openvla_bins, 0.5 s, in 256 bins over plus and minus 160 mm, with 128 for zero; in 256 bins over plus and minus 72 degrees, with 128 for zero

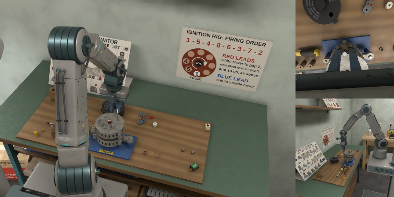R -140 45 1324, -4 74 67, 96 22 -19, 19. Base. Camera 1087, 4 -74 -67

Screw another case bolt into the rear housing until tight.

128 128 128 132 52 60 44 128 128 128
